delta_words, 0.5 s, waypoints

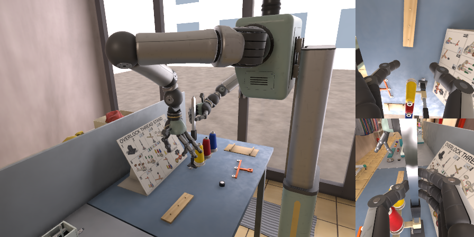R 68 417 1189, -56 21 -80, -83 -4 56, 10, tips 0 -16 145, 23 12 146, 0 12 146, -23 11 147. L -28 455 888, 0 100 -1, -86 0 52, 54, tips 0 37 145, 23 -102 129, 0 -35 147, -23 -103 129. Base. Camera 701, -2 33 94, 100 5 0

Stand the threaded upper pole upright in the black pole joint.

R down 12 close 10t500522490i500485493m500490496r500483492 L right 0 open 1t500500500i500500500m500500500r500499500 B500500500
